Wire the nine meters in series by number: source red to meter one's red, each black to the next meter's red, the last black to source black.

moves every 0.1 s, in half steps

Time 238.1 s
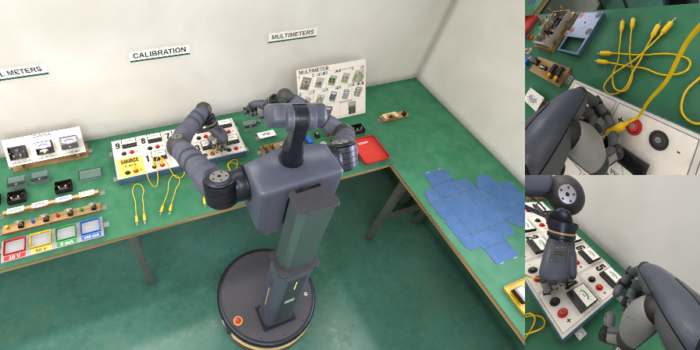C551 R507791564473594480426493567013t517527607i518567608m506544575r490540566l479539559e609772530 L467826546479598496405481524000t518465606i519443609m507457566r490459558l479460553e437755484

L498482500500498500500m500499498r499499498l500499498
L496472498498494498500e488480499
L494458496496486496500
L492450492496478494500m500499499r500498499
L489444491493472490500
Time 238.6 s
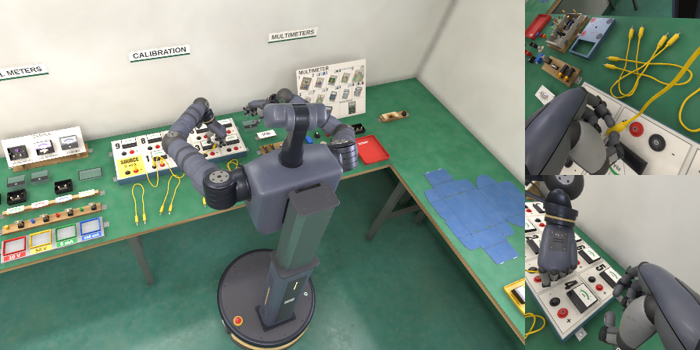C551 R507792564473594480426493567013t517527607i518567608m506544575r490540566l479539559e609772530 L465817545482598492403484515001t519466607i519444609m507455563r490458556l478458551e433751482

L487442489491468488500
L487440491491466490500
L487440489493464490500
L485446487493466490500
L483452487491466488500e466482470
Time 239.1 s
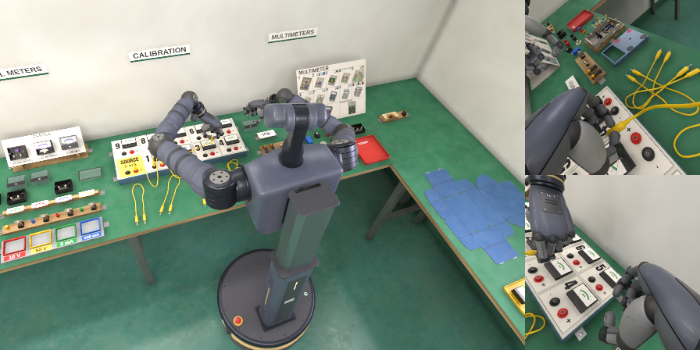C551 R507791564473594480426493567013t517527607i518567608m506544575r490540566l479539559e609772530 L462802542495598482401493485001t519466607i519444609m506455563r490457556l478458551e423747475

L483458487491466488500e466480464
L483462485491466490500e466486460
L483466483491466490500
L483466483493466488500
L483464485493466488500
